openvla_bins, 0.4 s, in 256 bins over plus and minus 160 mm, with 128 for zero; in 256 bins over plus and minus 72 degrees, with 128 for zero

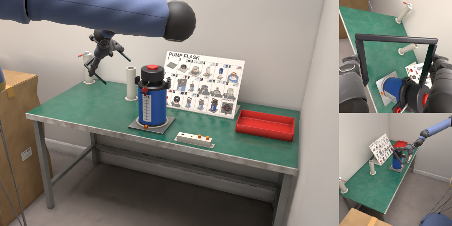R -315 -259 1655, -13 27 95, 66 -70 29, 152, tips 0 -100 172, 15 99 173, -15 100 172. Base. Camera 846, 2 -90 -43

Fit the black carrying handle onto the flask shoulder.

185 97 126 137 140 152 255 128 128 128 128 128 128 128 128 128 128 128 128
